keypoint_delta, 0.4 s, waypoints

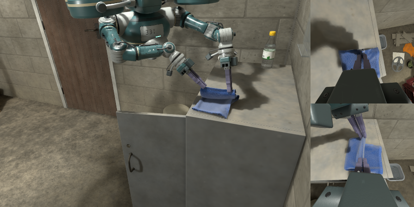R 190 448 940, 66 66 -35, -49 3 -87, 3. L 296 449 888, 7 93 -37, -51 -28 -81, 6. Camera 1435, -3 49 87, 100 7 0

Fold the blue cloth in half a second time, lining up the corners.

R497518490492501487494501496 L492517484504502505499499497
